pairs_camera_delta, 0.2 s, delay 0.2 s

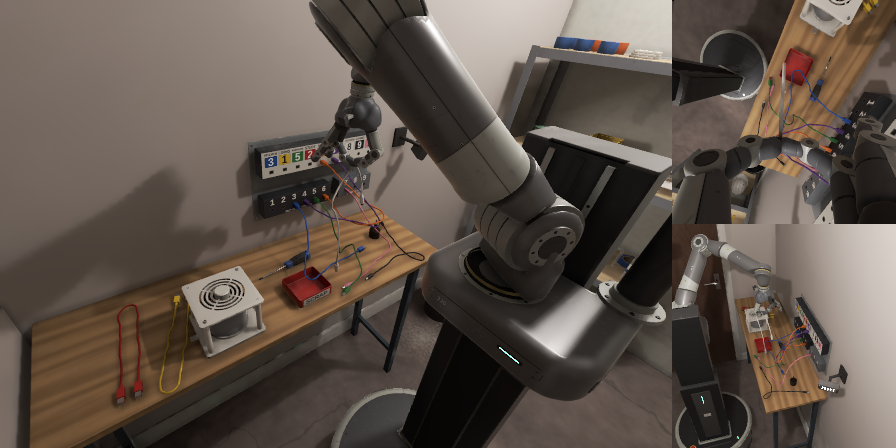R 45 -162 867, -10 83 55, -85 -36 39, 0, tips 0 -14 158, 30 103 173, 0 4 162, -30 95 176. Base. Camera 1562, 7 -83 -55

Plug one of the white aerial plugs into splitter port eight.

position x=+31 y=+16 z=+33 rotation rx=+0.3 ry=+1.4 rz=+0.7 thumb thumb_x=+0 thumb_y=+19 thumb_z=-14 index index_x=+0 index_y=+5 index_z=-3 middle middle_x=+0 middle_y=-31 middle_z=-29 ring ring_x=+0 ring_y=+0 ring_z=-1 | base forward=+0 left=+0 turn_left=+0.0
